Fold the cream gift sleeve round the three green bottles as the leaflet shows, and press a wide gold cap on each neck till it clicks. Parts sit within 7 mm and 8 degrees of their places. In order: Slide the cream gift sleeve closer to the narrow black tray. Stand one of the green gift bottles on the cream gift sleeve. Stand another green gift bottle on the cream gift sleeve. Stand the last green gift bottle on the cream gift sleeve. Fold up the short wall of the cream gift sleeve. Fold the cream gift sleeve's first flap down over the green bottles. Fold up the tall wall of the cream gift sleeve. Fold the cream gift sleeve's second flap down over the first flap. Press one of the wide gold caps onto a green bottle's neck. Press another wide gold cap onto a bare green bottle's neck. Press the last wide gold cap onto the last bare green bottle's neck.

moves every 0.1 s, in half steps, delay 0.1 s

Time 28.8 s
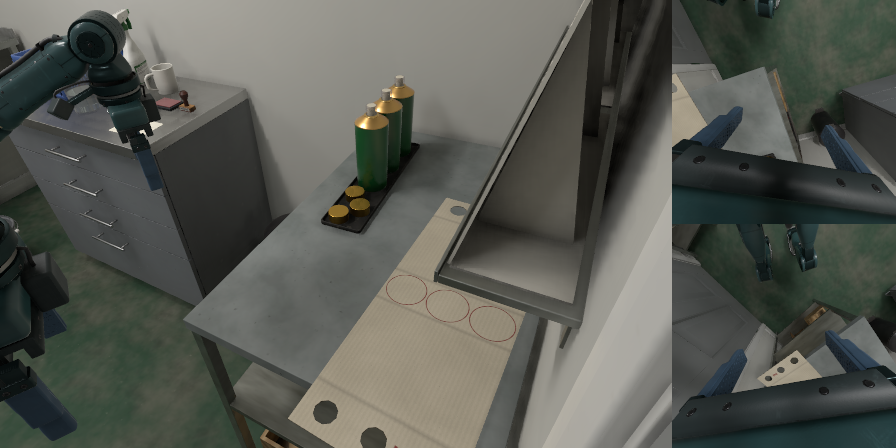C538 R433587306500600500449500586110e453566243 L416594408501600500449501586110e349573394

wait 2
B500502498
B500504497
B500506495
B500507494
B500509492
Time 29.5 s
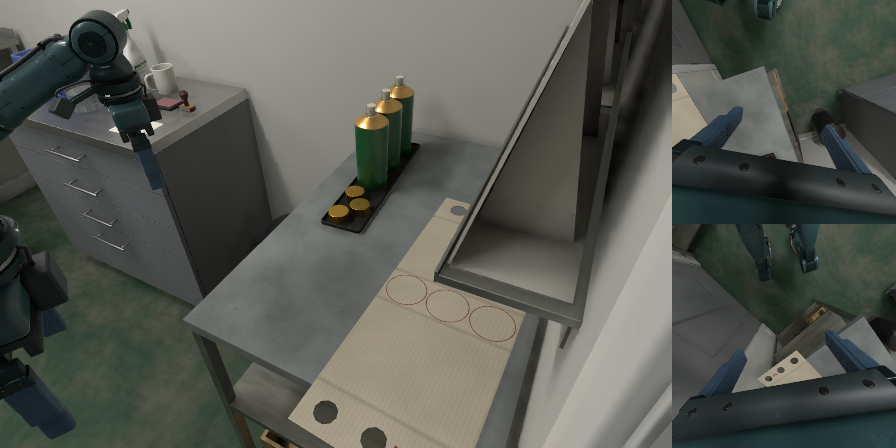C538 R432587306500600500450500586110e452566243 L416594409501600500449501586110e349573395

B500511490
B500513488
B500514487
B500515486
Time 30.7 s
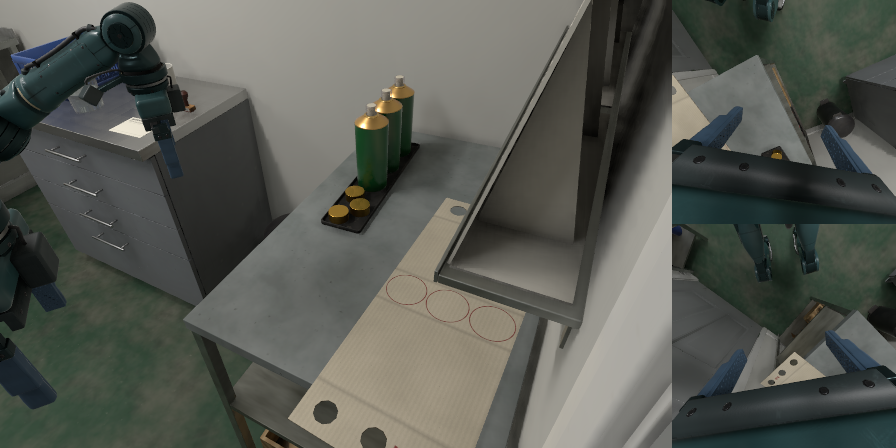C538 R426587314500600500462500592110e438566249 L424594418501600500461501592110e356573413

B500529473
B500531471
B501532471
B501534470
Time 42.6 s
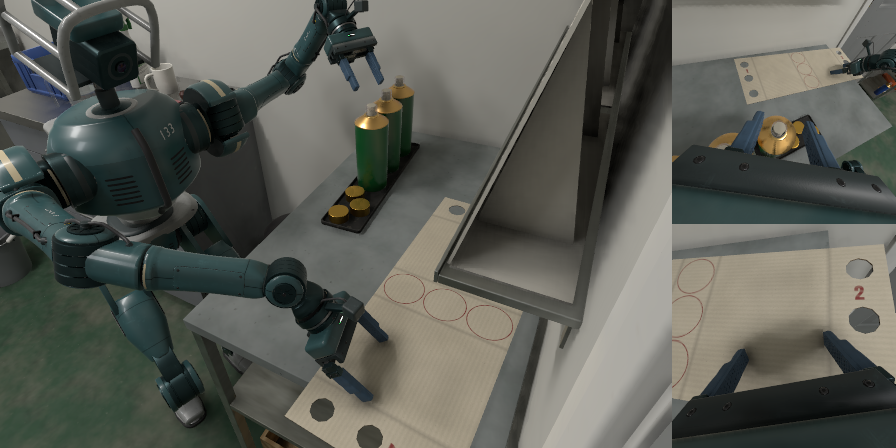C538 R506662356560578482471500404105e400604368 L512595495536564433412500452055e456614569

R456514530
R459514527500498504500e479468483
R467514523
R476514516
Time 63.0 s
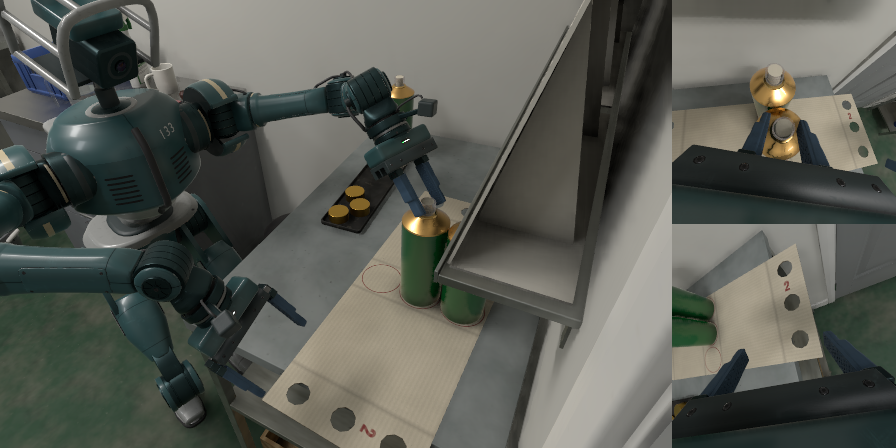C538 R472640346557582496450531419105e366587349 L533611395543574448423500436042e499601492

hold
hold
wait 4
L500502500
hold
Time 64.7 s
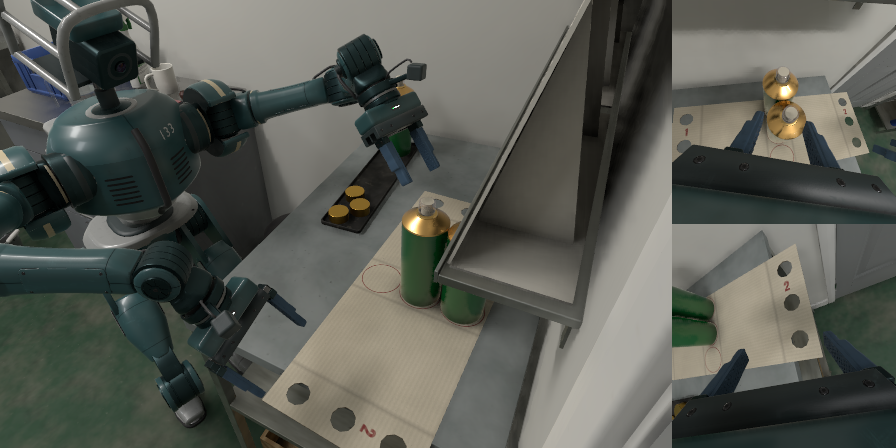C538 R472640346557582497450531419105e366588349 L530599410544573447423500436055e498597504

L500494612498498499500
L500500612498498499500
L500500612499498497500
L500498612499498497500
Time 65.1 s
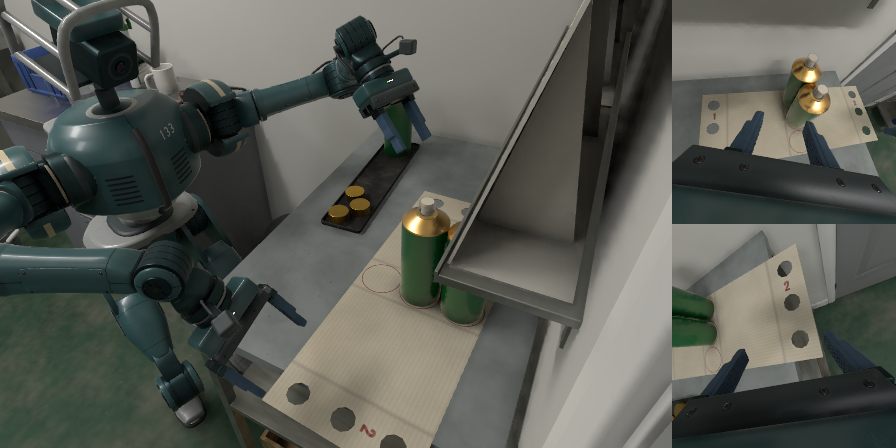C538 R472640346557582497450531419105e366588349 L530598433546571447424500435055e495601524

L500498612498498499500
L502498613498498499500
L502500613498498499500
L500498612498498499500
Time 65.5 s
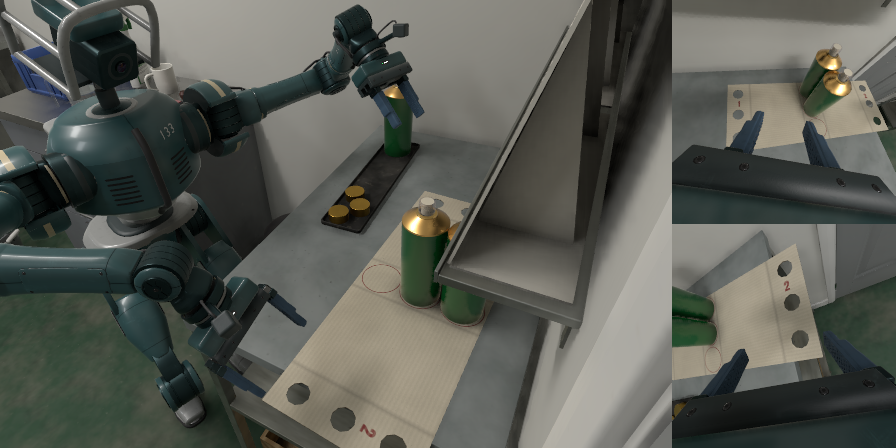C538 R472640346557582497450531419105e366588349 L531597457547569446425500434055e486605543

L500498612498498499500
L500498612
L501498610499498497500
L502498613
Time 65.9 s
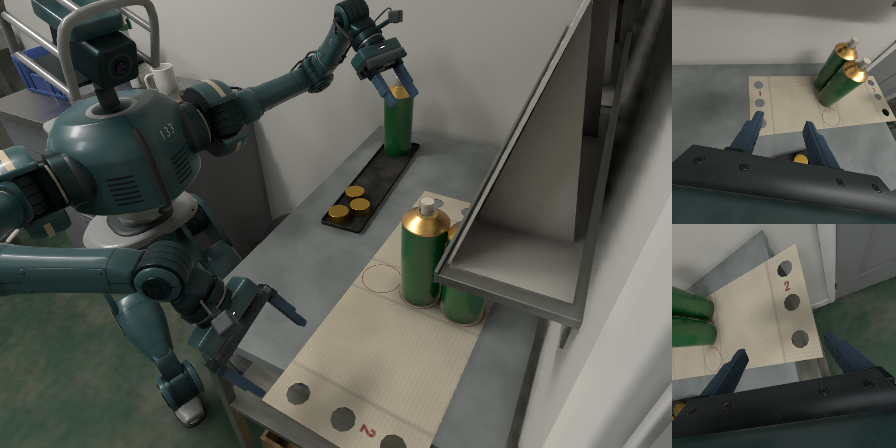C538 R472640346557582497450531419105e366588349 L531597477548568445425500434055e477609554

L500498612498498499500e445524540
L500498612498498499500e453526531
L501498610498498499500
L503498611499498497500
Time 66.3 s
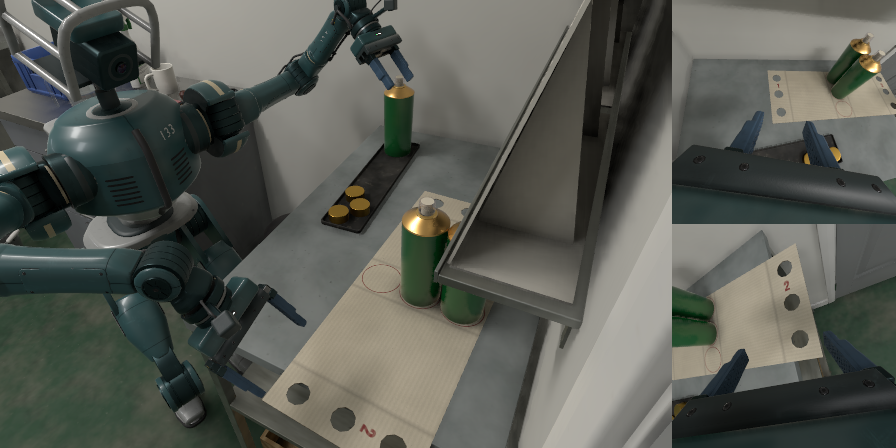C538 R473640346557582496450531419105e366588349 L531596504550566445426500432055e463615565

L501500610499496497500
L502498608
L500496603498498499500e479514509
L502498587498498499500e490508504
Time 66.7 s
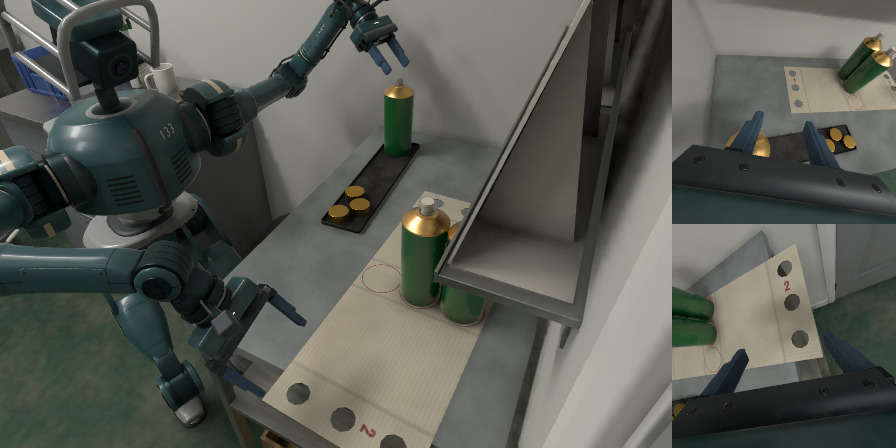C538 R472640346557582497450531419105e366588349 L531596523552565445427500431055e457617569

L501500567e492504503
L500500548e495500502
L501498530e496504500
L500500515
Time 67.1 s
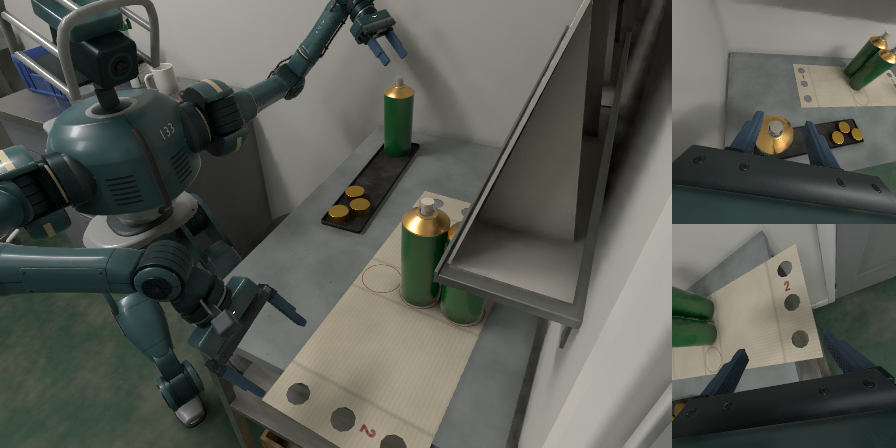C538 R472640346557582496450531419105e366588349 L532595537553564444428499431055e455618569

L500500504
hold
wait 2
L503508497
L506520496
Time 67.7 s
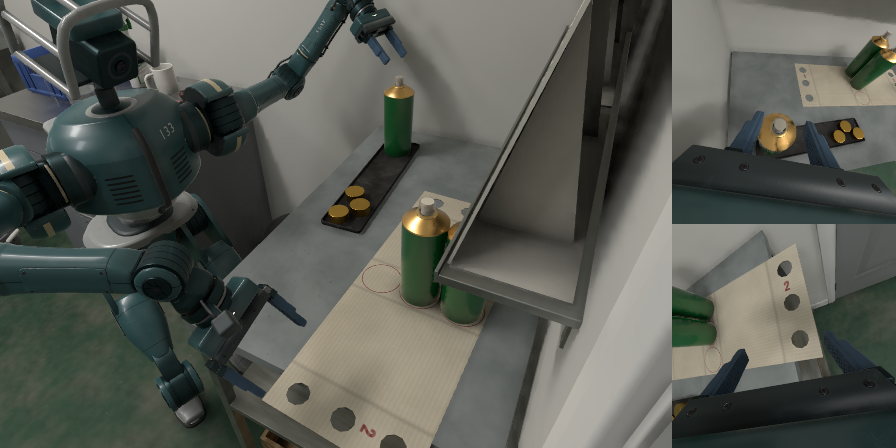C538 R472640346557582496450531419105e366588349 L532596538553564445428500431055e455618569

L507536492
L511546489
L512550487
L511546489
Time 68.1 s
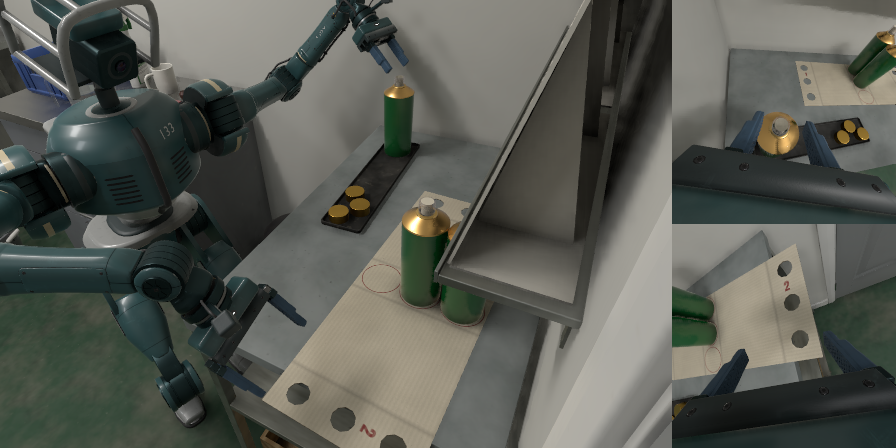C538 R472640346557582496450531419105e366588349 L534603536553565445428500431055e451621571

L507532492
L504518495
L503508497
hold
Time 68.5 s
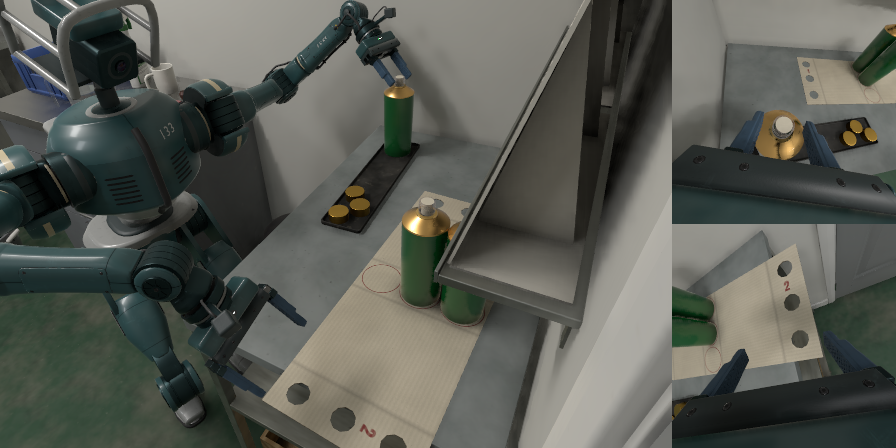C538 R472640346557582496450531419105e366588349 L535609534553565445428500431055e449622571

hold
L500500500500500500462
hold
hold
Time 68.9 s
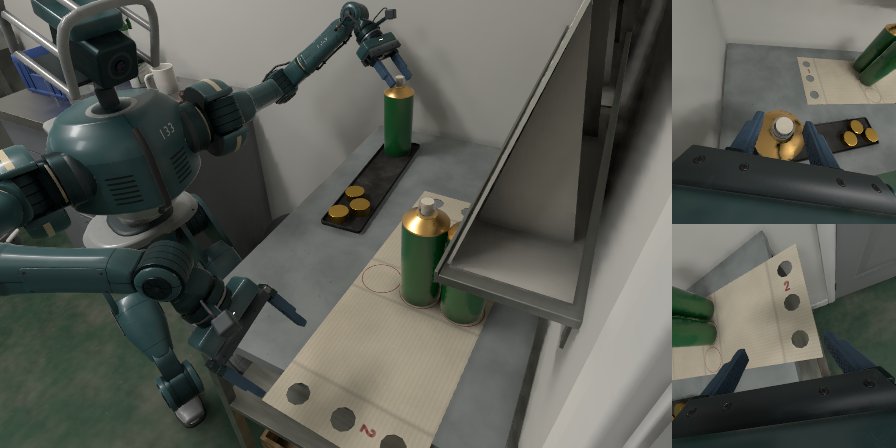C538 R472640346557582496450531419105e366588349 L535610534553564445428500431046e449622571

hold
hold
hold
hold
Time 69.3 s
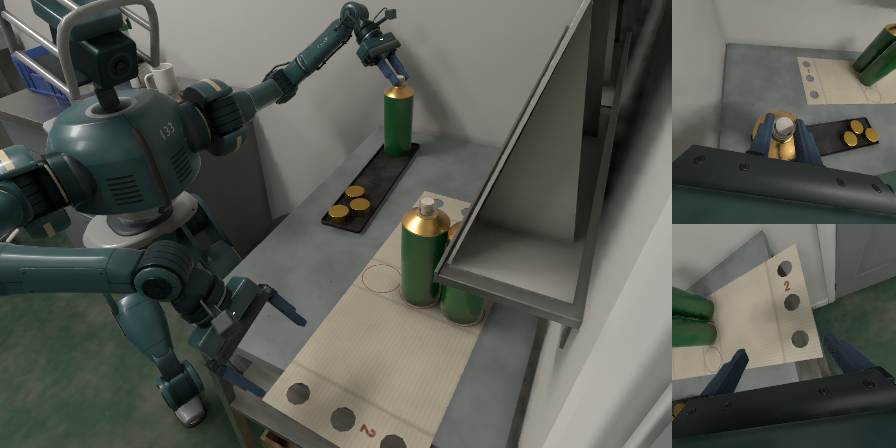C538 R472640346557582496450531419105e366588349 L535610534553564445428500431027e449622571

hold
L500488500e508502497
L499474497e515496495
L496454479499500497500e525488493
L490450455
L487462424499502497500
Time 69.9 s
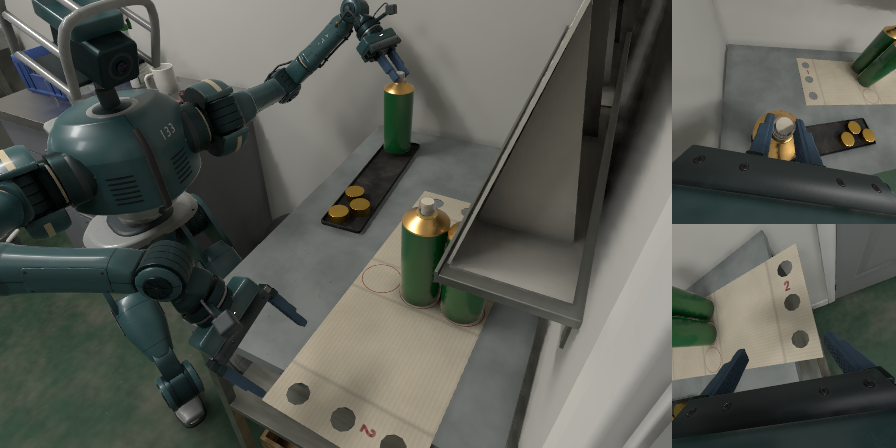C538 R473640346557582496450531419105e366588349 L535605533552565445428499431027e452621570

L483484403
L482498389498504499500
L480502389e521494491
L479502390500504500500e532490485
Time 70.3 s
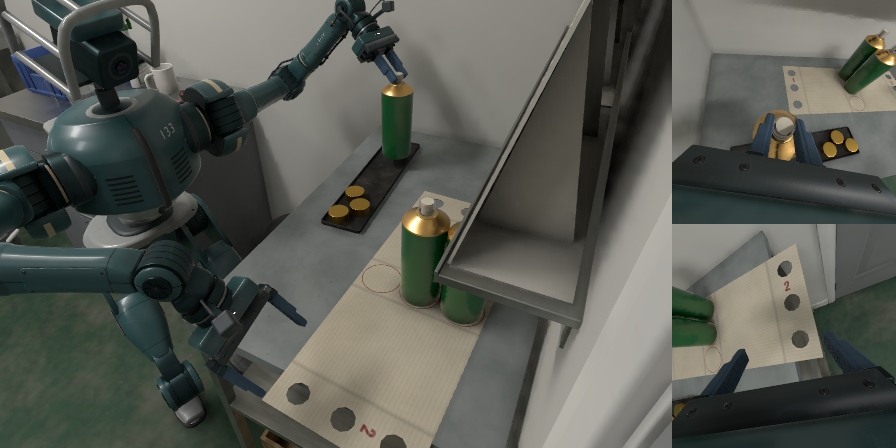C538 R473640346557582496450531419105e366588349 L532601514552564444427500432027e455619569

L479500390
L479500390
L480500389500504500500
L482500389
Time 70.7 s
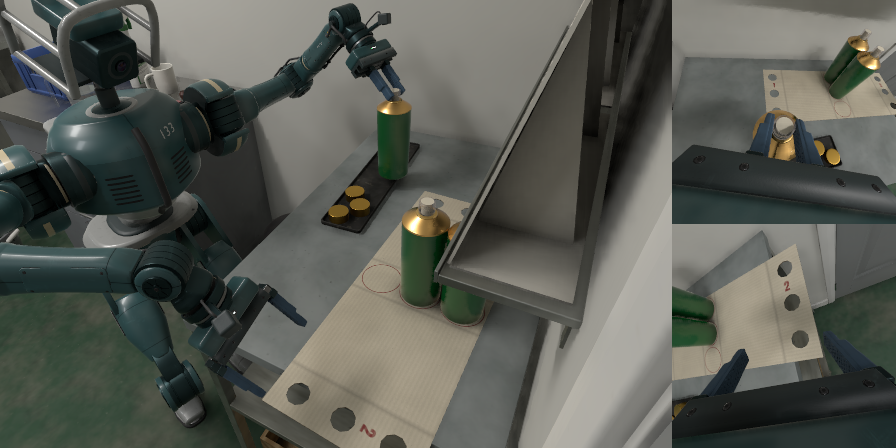C538 R473640346557582496450531419105e366587349 L528602491551564443426500433027e462616566

L482500389
L481500391499502497500
L479498390499504497500
L479500390500504500500
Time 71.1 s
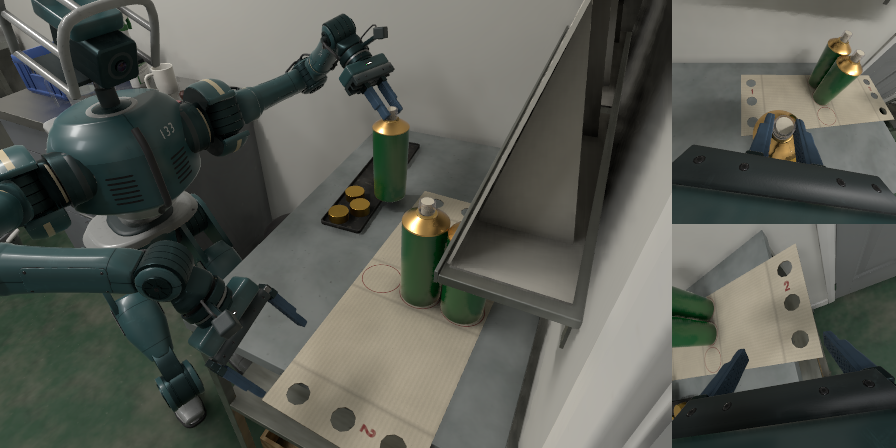C538 R473640346557582496450531419105e366587349 L524603468551564442425500434027e474610558

L480500393
L482500396500502500500
L482500400498504499500
L484500416e537480435
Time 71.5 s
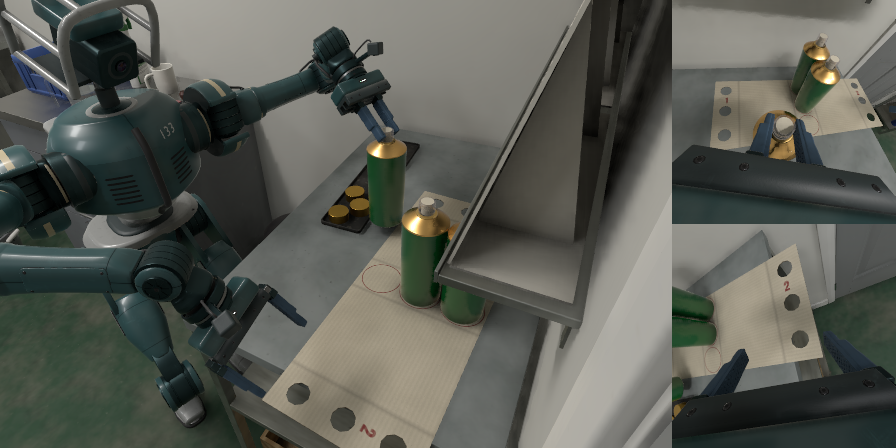C538 R473640346557582496450531419105e366587349 L520604445549564442424500436027e487606543

L487498435e525478448
L492496456e517486462
L494496472501502498500
L496498488
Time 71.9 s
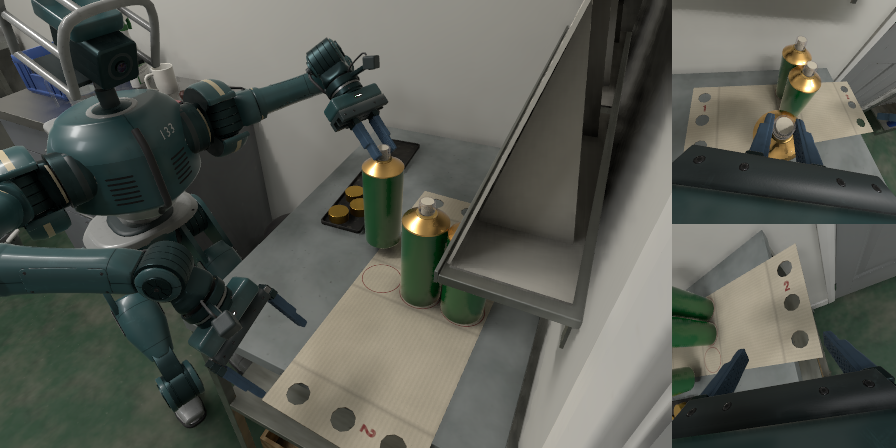C538 R473640346557582496450531419105e366588349 L517604430549564441423500436027e493602531

hold
hold
hold
hold
L497498490
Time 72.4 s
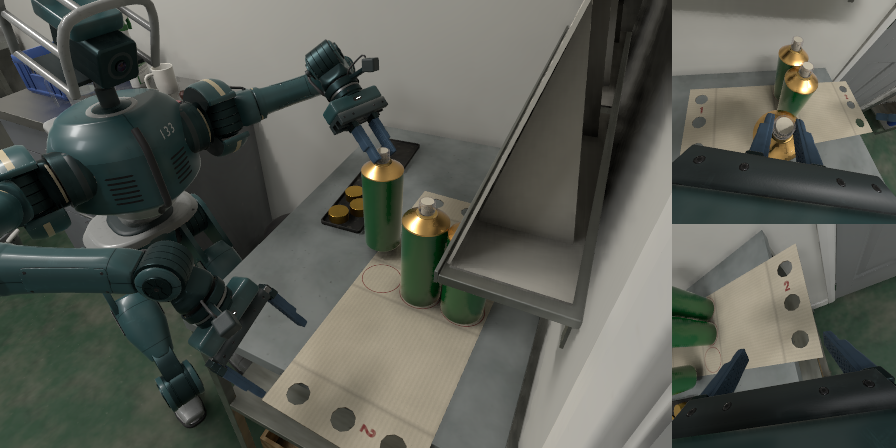C538 R473640346557582496450531419105e366587349 L517604429548564441422500437027e493602529

L496500477
L494504457
L492506441
L488506433
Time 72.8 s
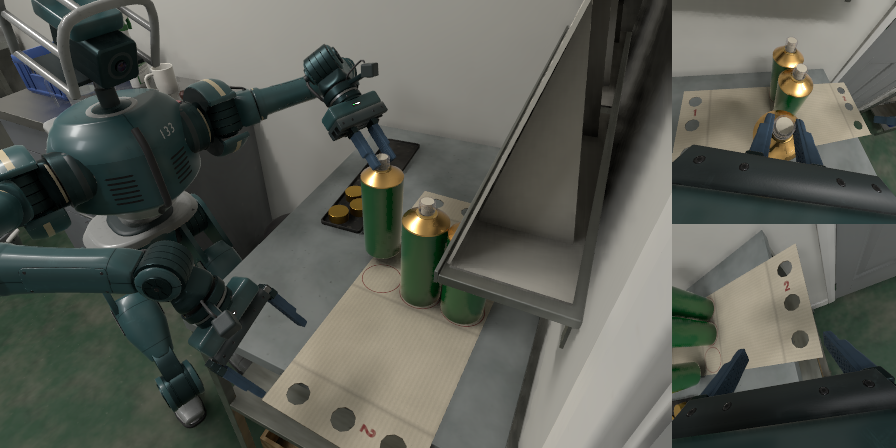C538 R473640346557582496450531419105e366587349 L516606420548564440422500437027e496601522

L489508435
L492508449
L495506464
L498506478
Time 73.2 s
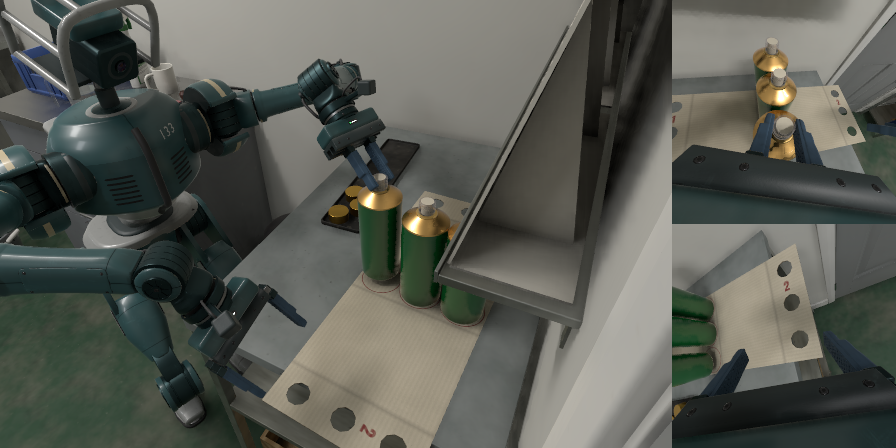C538 R473640346557582496450531419105e366587349 L514608409548564441422500437027e498600511

L499510487
L500512494
L500510496
Le499498502
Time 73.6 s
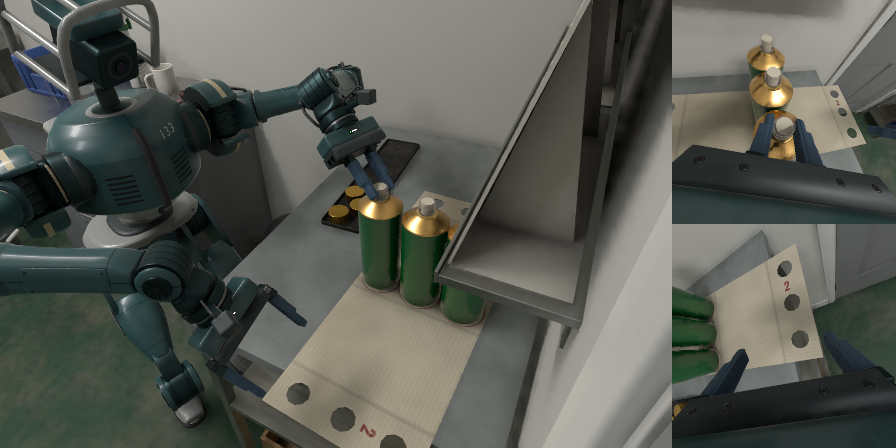C538 R473640346557582496450531419105e366587349 L515610407548564441422500437027e499601510

L500502500500500500523
hold
L500504500
hold
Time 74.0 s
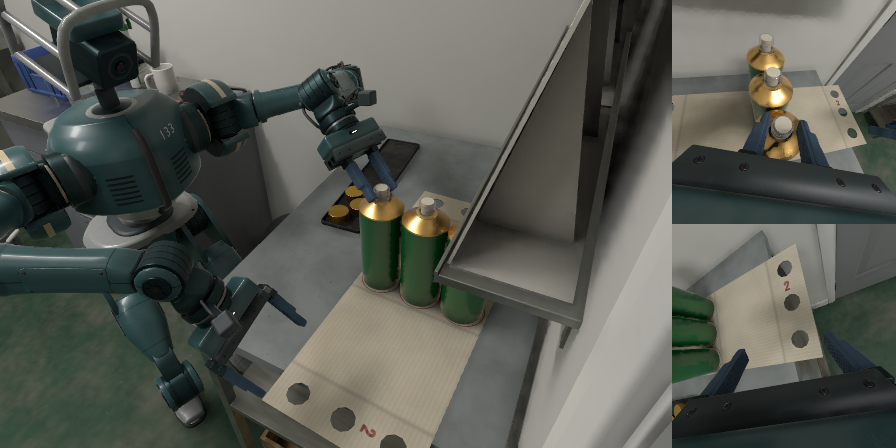C538 R472640346557582496450531419105e366588349 L515610407548564441422500437042e499600510

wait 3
L500500500
hold
hold
L496490505500500500540
L491476512500500500540
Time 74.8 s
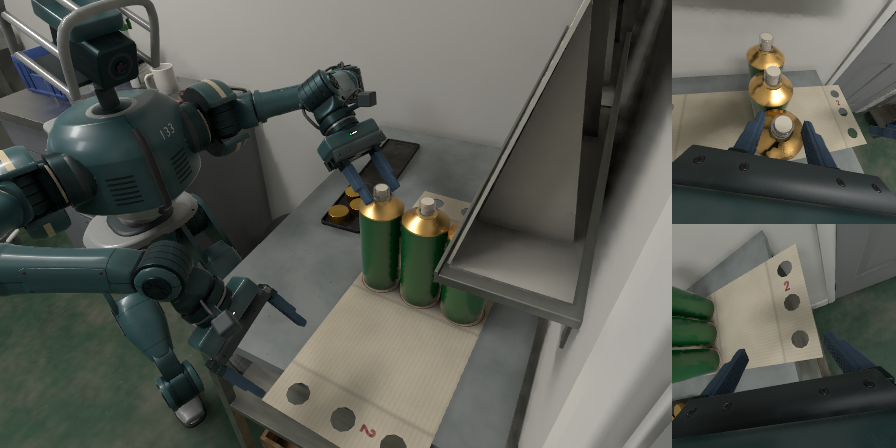C538 R472640346557582496450531419105e366588349 L515611407548564441422500437050e499601510

L485456526500500500540
L484446541500498500540
L497468568502494505537
L512504589505490509500
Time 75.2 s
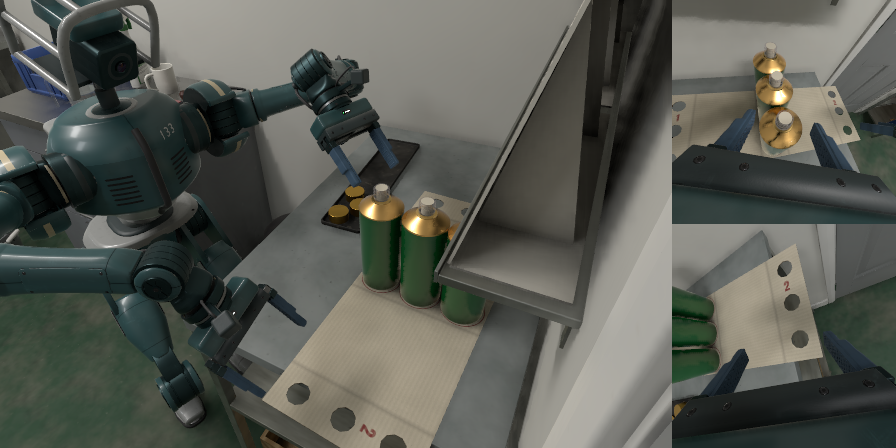C538 R472640346557582497450531419105e366588349 L512602414549564441423500436082e498598513

L528534597506488511500
L534548593508488512500
L539558587507486514500
L544564582507486514500
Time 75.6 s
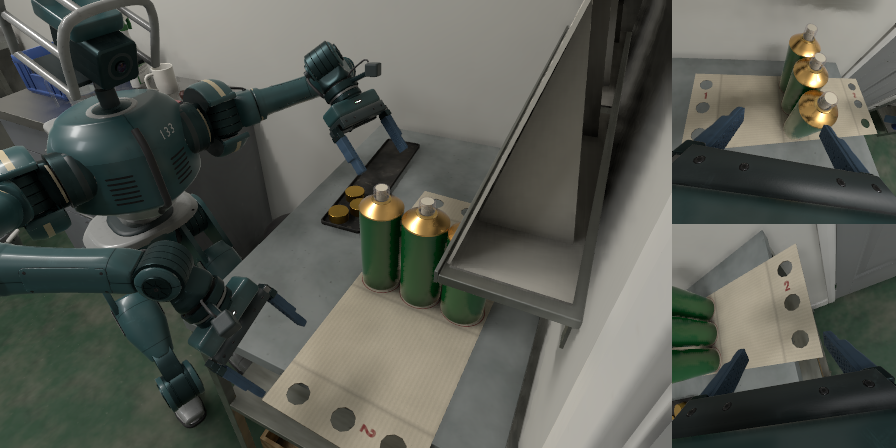C538 R472640346557582497450531419105e366588349 L519611435548572449430497429105e493604531

L549568576508486512500
L554570569508486512500
L556572564508488512500
L560574561508488512500
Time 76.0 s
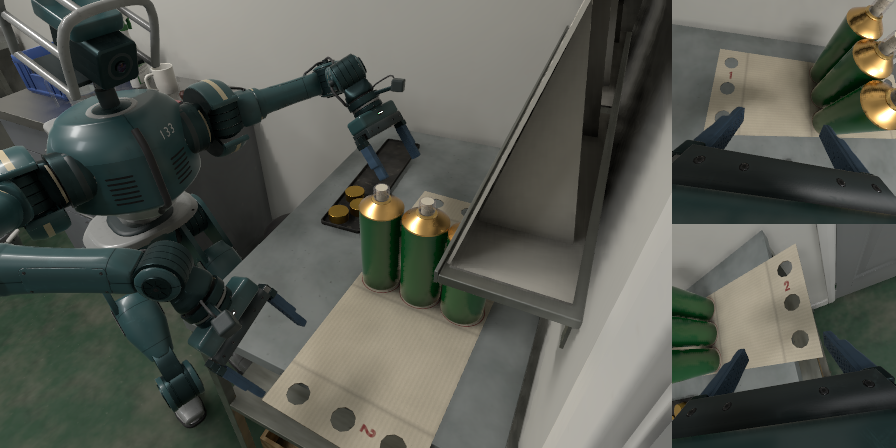C538 R472640346557582497450531419105e366588349 L528623448546577457436495423105e489607540

L562572555507488509500
L565570554507488509500
L566568550505488509500
L563562547505490509500
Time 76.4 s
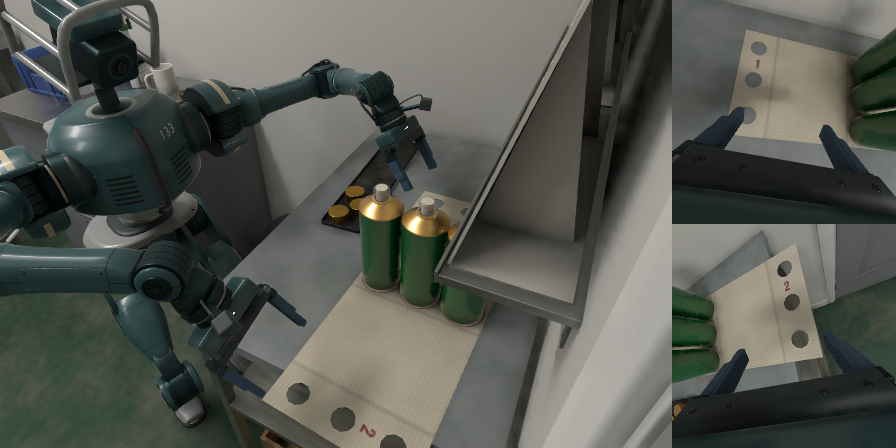C538 R472640346557582496450531419105e366588349 L541638460543583465443495418105e485610545

L555552539506492507500
L544540531504494506500
L529526520501494503500
L518514514502496501500
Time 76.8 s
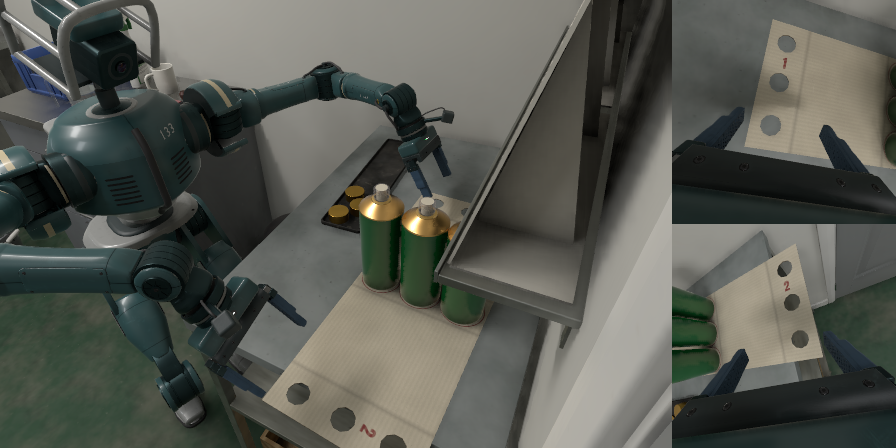C538 R472640346557582496450531419105e366588349 L553649467541586469448494415105e486611544

L508506507
hold
hold
L500500500
hold
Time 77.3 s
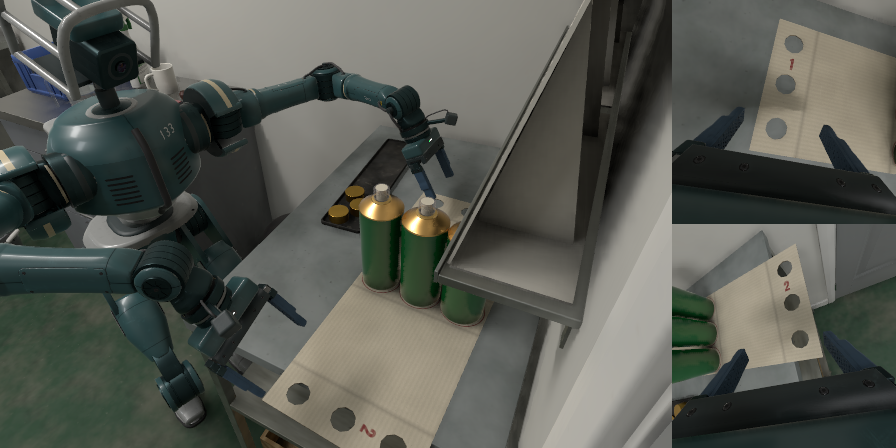C538 R472640346557582496450531419105e366588349 L554650468541586471449495414105e486611544

hold
L501508498
L500520496
L499536493502500501500
L497546492
L497544492503500499500e503498497
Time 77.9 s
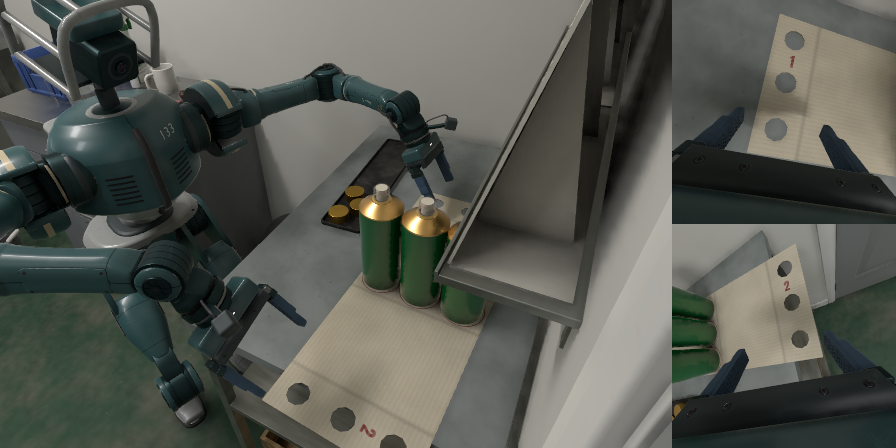C538 R472640346557582496450531419105e366588349 L554655467541587471449496414105e486612543

L497536492
L498524495
L499518497
hold
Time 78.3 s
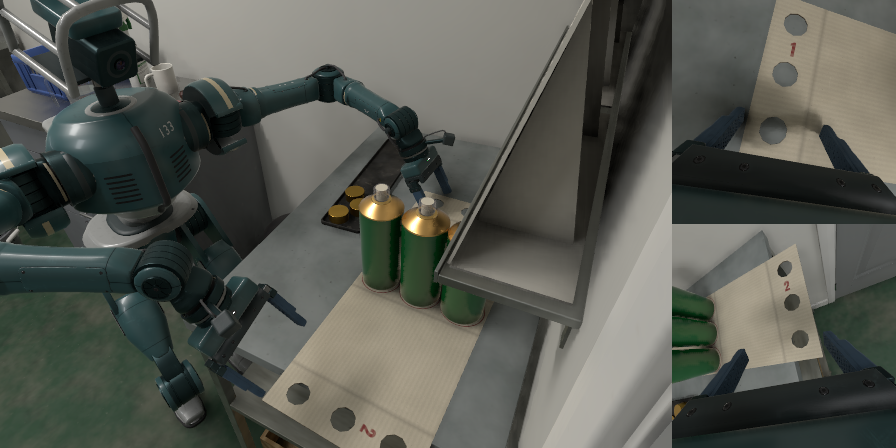C538 R472640346557582496450531419105e366587348 L553661466542587472449497414105e487612543

hold
L500504500502500501500
hold
hold
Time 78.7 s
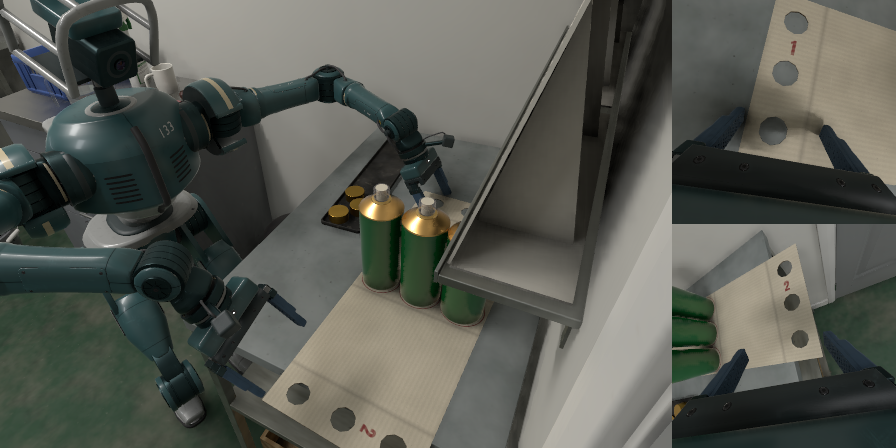C538 R472640346557582496450531419105e366587348 L553662466542587473449498414105e487612543

L498502495
L495502491
L495502491
L496502494500502500500
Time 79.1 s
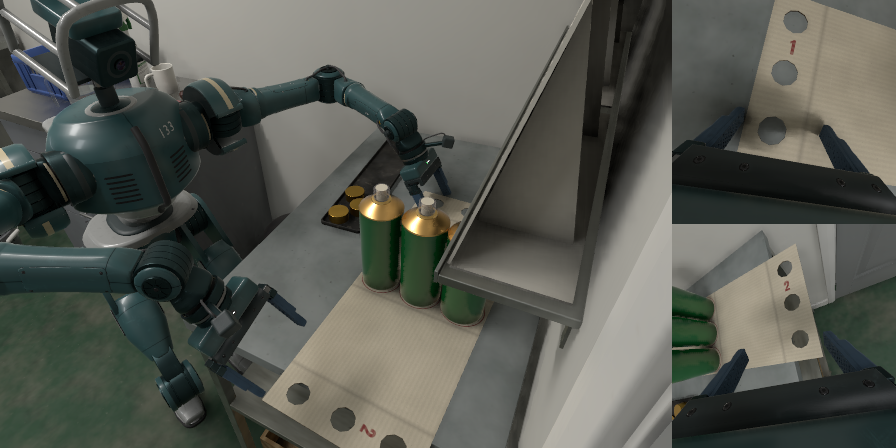C538 R472640346557582496450531419105e366587348 L553662465542587473449498414106e487612542

L496500494506502496500
L498498495511502494500
L500498500
L503500503500500500500
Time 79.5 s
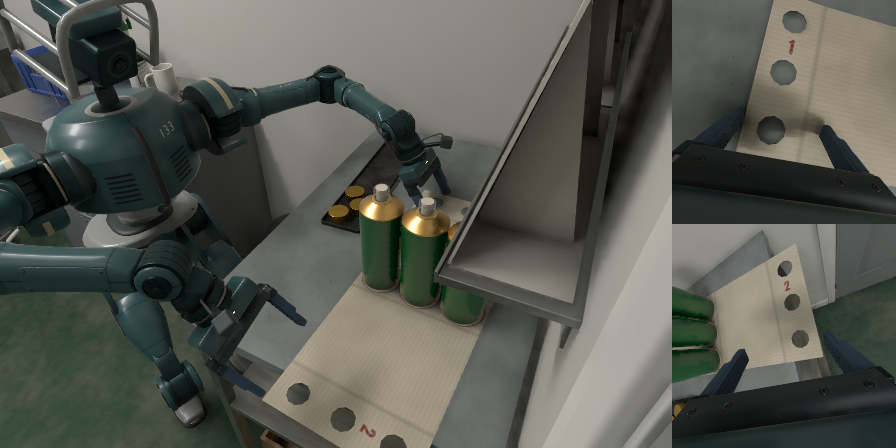C538 R472640346557582496450531419105e366587348 L553661465545586477449504414106e488612541

L502504505491500505500
L503506503488500508500
L499504497491500505500
L497500492
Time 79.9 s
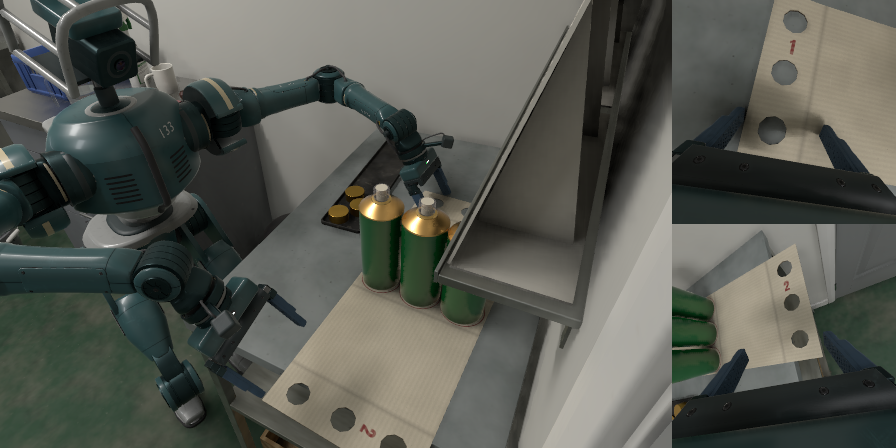C538 R472640346557582496450531419105e366587348 L553662466542587473449498414105e487612543

L496498494497500501500
L498490495494502504500
L499472497486502507500
L499452497478500513500
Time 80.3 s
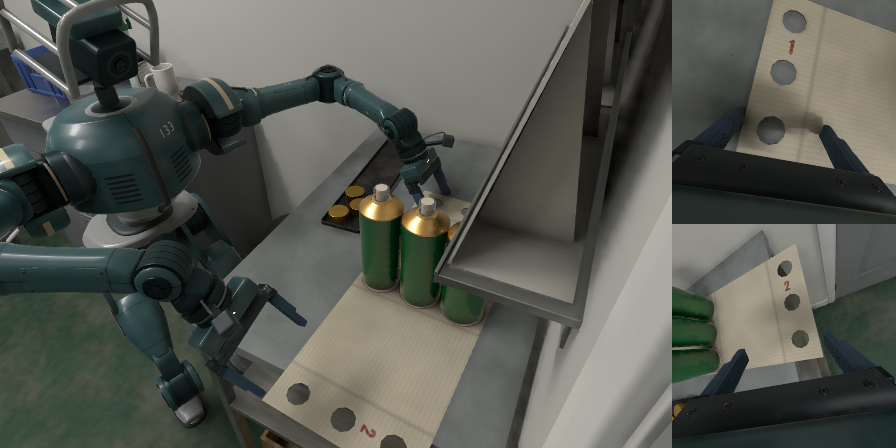C538 R473640346557582496450531419105e366587348 L553661465541587471449495414106e487612543

L500430496468500520500
L499412493463500522500
L494400487464500520500
L489396480467500517500
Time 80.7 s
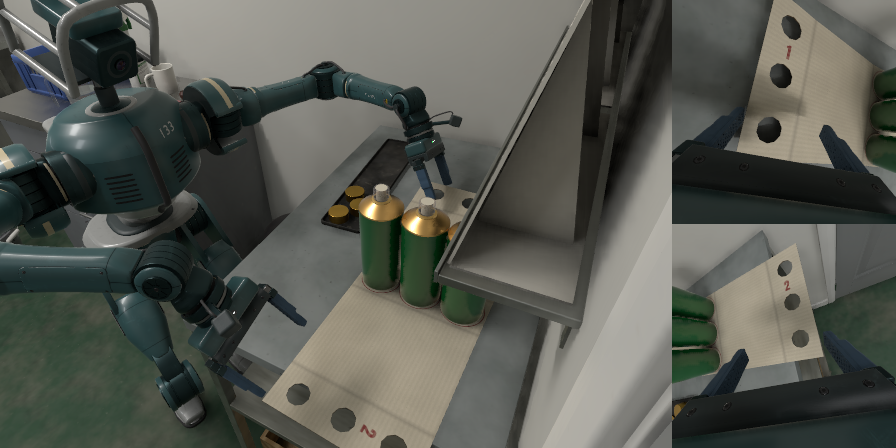C538 R473640346557582496450531419105e366587348 L553648465530583454451472417106e485611545

L484402470478502513500
L479408461486502509500
L474418453
Re499500502 L470426447e518482471
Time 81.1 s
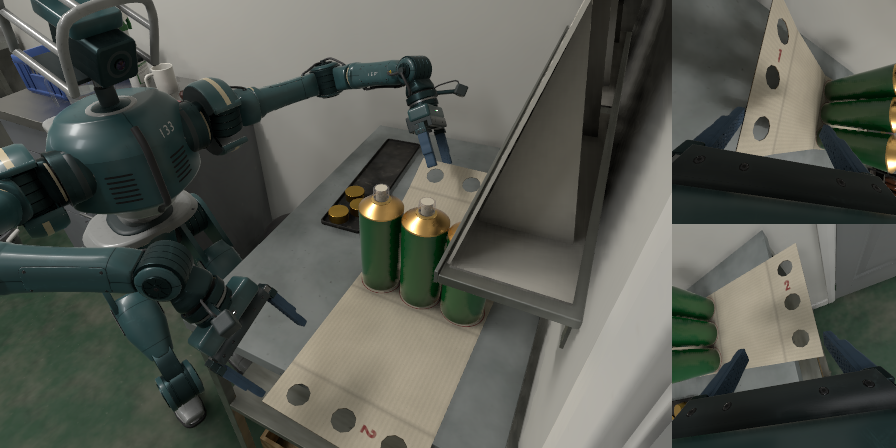C538 R472640346557582496450531419105e366587348 L550628460522577440454454424105e486609543

L468434446
L470440447499504497500
L464446449497522490500
L459446451497542481500
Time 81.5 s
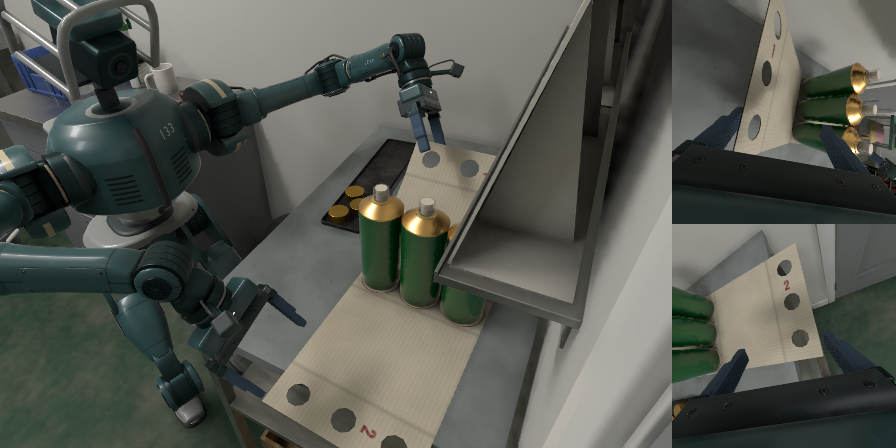C538 R472640346557582496450531419105e366587349 L542613449521576439452454425105e491605535

L453448451495556474500
L453450451496560473500
L452458448496560473500
L454464449496558473500
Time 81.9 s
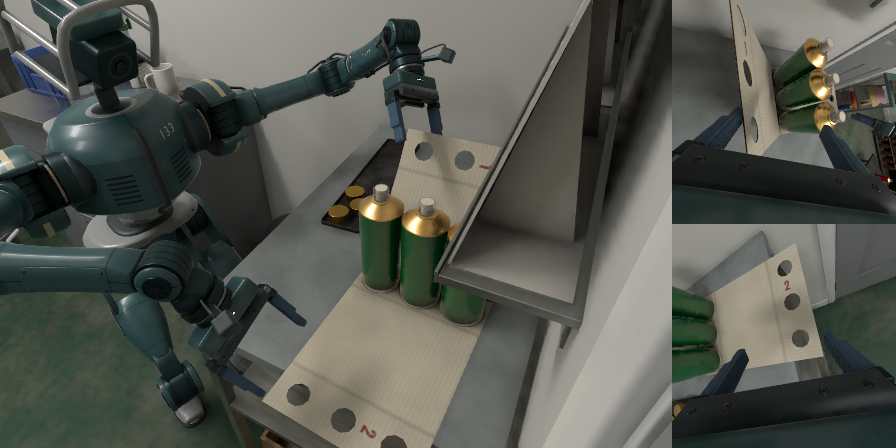C538 R472640346557582496450531419105e366587349 L534603440510572432424462448105e493603531

L456470448496558473500
L457476451498556473500
L462484450497554475500e511484457
L467490454496550477500e511486457
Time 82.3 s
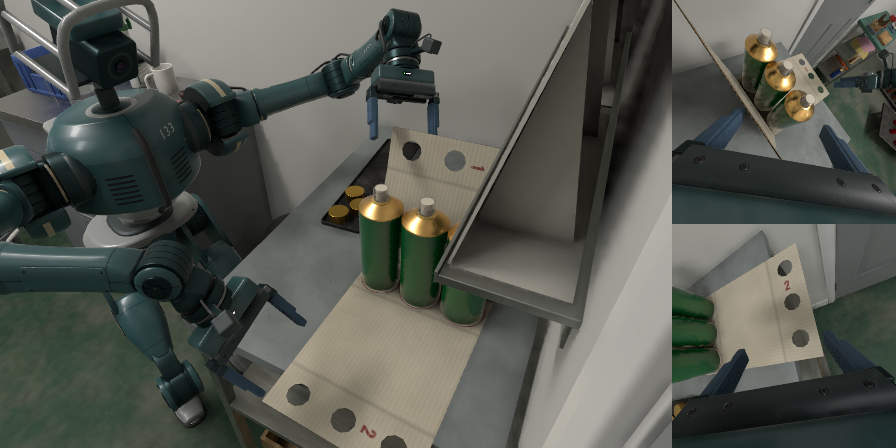C538 R472640346557582496450531419105e366587349 L523596428493570429402480490105e496600520

L471494458497544480500
L474498464499540482500
L481502471499532487500
L486502477498524488500
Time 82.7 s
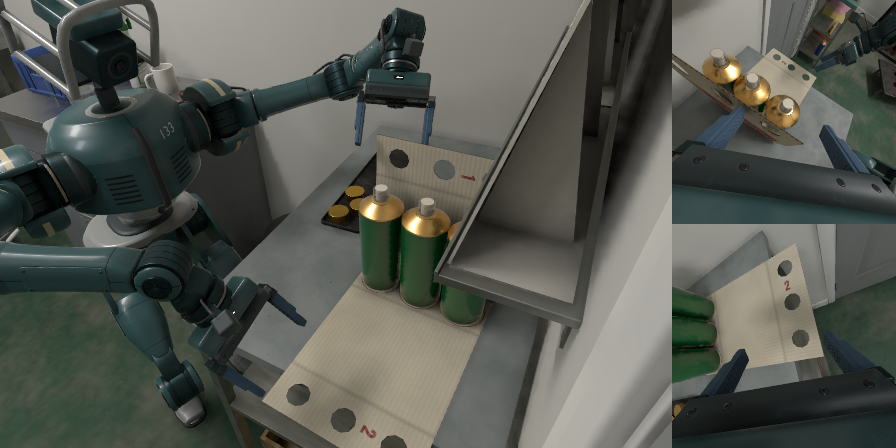C538 R472640346557582496450531419105e366587349 L517595420481570432402494521105e498599512

L491502484499516491500
L494502489498512495500
L498500495499506497500
hold
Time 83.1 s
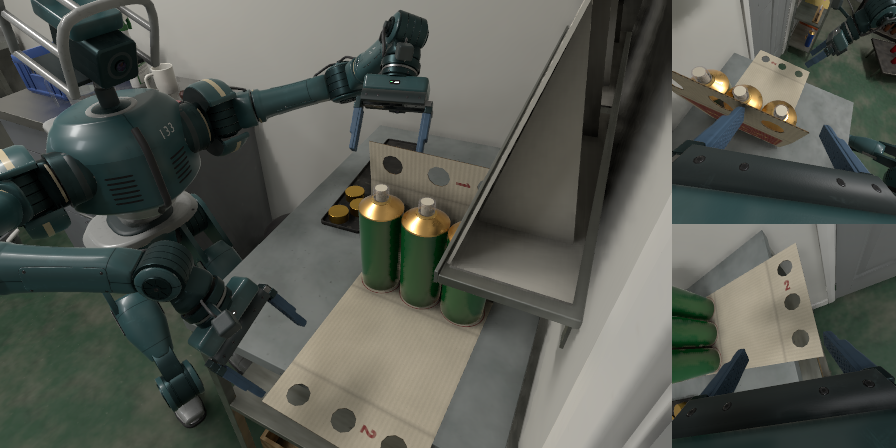C538 R472640346557582496450531419105e366587349 L515596417477571433405500532105e498599509

hold
hold
hold
L496500494
L492500488
